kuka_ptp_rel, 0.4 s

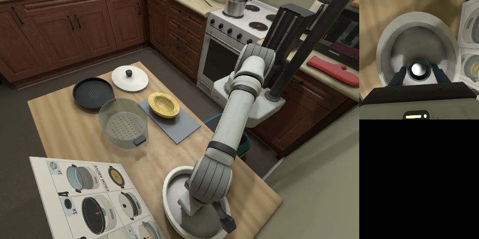R joints -30 52 51 0 77 115, 676 348 943, 0 0 -100, 100 7 0, 70. Torso joints 427. Base. Camera 808 390 1499, -39 -47 -79, -82 57 7

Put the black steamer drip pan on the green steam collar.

PTP_REL {A1 0.55, A2 -2.05, A3 -3.38, A4 0.02, A5 5.36, A6 -0.07}
